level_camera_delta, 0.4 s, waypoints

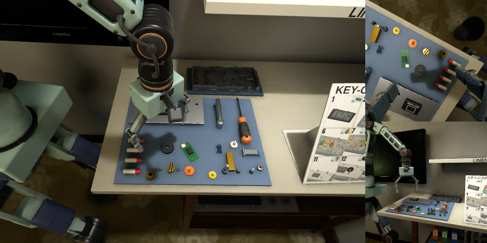R -41 471 308, 0 100 0, -74 0 -68, 130. Base. Camera 613, 2 81 59, 100 -3 0

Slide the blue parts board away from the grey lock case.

R525546636501553499500 B500500500
